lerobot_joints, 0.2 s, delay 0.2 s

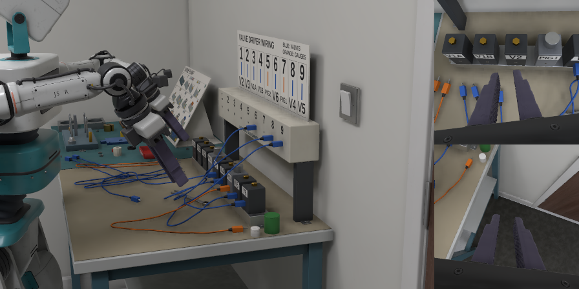R joints 133 77 -123 103 104 -67 -5, 512 -372 221, 44 25 -86, 49 -87 0, 23. L joints 90 68 -89 133 54 -92 91, 467 329 148, 52 27 -81, 46 -89 0, 23. Torso joints 377. Base. Camera 635 -1699 626, -3 97 -24, 100 2 -2
{"right_j1.pos": 133.2, "right_j2.pos": 77.1, "right_j3.pos": -122.6, "right_j4.pos": 103.3, "right_j5.pos": 103.7, "right_j6.pos": -67.3, "right_j7.pos": -5.4, "right_grip.pos": 18, "left_j1.pos": 89.8, "left_j2.pos": 67.9, "left_j3.pos": -88.6, "left_j4.pos": 132.6, "left_j5.pos": 54.5, "left_j6.pos": -92.1, "left_j7.pos": 91.4, "left_grip.pos": 18, "t1.pos": 376.6, "forward.pos": 0.0, "left.pos": 0.0, "turn_left.pos": 0.0}

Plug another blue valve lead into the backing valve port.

{"right_j1.pos": 133.2, "right_j2.pos": 77.0, "right_j3.pos": -122.7, "right_j4.pos": 103.3, "right_j5.pos": 103.6, "right_j6.pos": -67.3, "right_j7.pos": -5.3, "right_grip.pos": 18, "left_j1.pos": 86.9, "left_j2.pos": 85.9, "left_j3.pos": -88.0, "left_j4.pos": 138.7, "left_j5.pos": 50.1, "left_j6.pos": -88.1, "left_j7.pos": 88.2, "left_grip.pos": 18, "t1.pos": 376.6, "forward.pos": 0.0, "left.pos": 0.0, "turn_left.pos": 0.0}
